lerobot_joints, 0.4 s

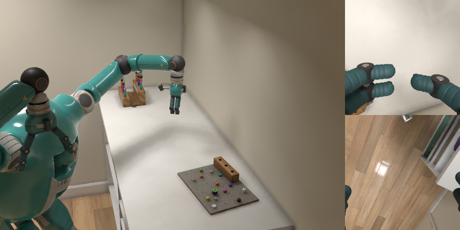R joints 170 100 -92 121 140 -115 4, 278 -284 1166, -1 0 -100, 47 88 0, 126, tips 0 -75 146, 12 74 147, -12 74 147. L joints 63 106 -26 97 -74 100 115, 433 482 994, -1 0 -100, -13 99 0, 17, tips 0 18 130, 12 -16 131, -12 -17 131. Torso joints 394. Base. Camera 932 -1115 1772, -28 86 -43, 95 31 0
{"right_j1.pos": 170.0, "right_j2.pos": 99.9, "right_j3.pos": -91.6, "right_j4.pos": 121.4, "right_j5.pos": 139.7, "right_j6.pos": -115.4, "right_j7.pos": 3.8, "right_grip.pos": 100, "right_thumb_x.pos": 0.0, "right_thumb_y.pos": -74.9, "right_thumb_z.pos": 145.6, "right_index_x.pos": 11.5, "right_index_y.pos": 73.6, "right_index_z.pos": 146.7, "right_middle_x.pos": -11.5, "right_middle_y.pos": 73.6, "right_middle_z.pos": 146.7, "left_j1.pos": 63.4, "left_j2.pos": 106.4, "left_j3.pos": -25.6, "left_j4.pos": 96.7, "left_j5.pos": -73.5, "left_j6.pos": 99.9, "left_j7.pos": 114.9, "left_grip.pos": 14, "left_thumb_x.pos": 0.0, "left_thumb_y.pos": 18.0, "left_thumb_z.pos": 129.6, "left_index_x.pos": 11.5, "left_index_y.pos": -16.1, "left_index_z.pos": 130.5, "left_middle_x.pos": -11.5, "left_middle_y.pos": -16.8, "left_middle_z.pos": 131.0, "t1.pos": 394.3, "forward.pos": 0.0, "left.pos": 0.0, "turn_left.pos": 0.0}

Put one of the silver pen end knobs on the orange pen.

{"right_j1.pos": 170.4, "right_j2.pos": 99.6, "right_j3.pos": -91.3, "right_j4.pos": 120.9, "right_j5.pos": 140.0, "right_j6.pos": -115.8, "right_j7.pos": 4.0, "right_grip.pos": 100, "right_thumb_x.pos": 0.0, "right_thumb_y.pos": -74.9, "right_thumb_z.pos": 145.6, "right_index_x.pos": 11.5, "right_index_y.pos": 73.6, "right_index_z.pos": 146.8, "right_middle_x.pos": -11.5, "right_middle_y.pos": 73.6, "right_middle_z.pos": 146.8, "left_j1.pos": 81.0, "left_j2.pos": 86.4, "left_j3.pos": -36.2, "left_j4.pos": 90.4, "left_j5.pos": -86.4, "left_j6.pos": 105.8, "left_j7.pos": 126.8, "left_grip.pos": 14, "left_thumb_x.pos": 0.0, "left_thumb_y.pos": 18.1, "left_thumb_z.pos": 129.6, "left_index_x.pos": 11.5, "left_index_y.pos": -16.7, "left_index_z.pos": 130.5, "left_middle_x.pos": -11.5, "left_middle_y.pos": -17.2, "left_middle_z.pos": 131.1, "t1.pos": 391.8, "forward.pos": 0.0, "left.pos": 0.0, "turn_left.pos": 0.0}
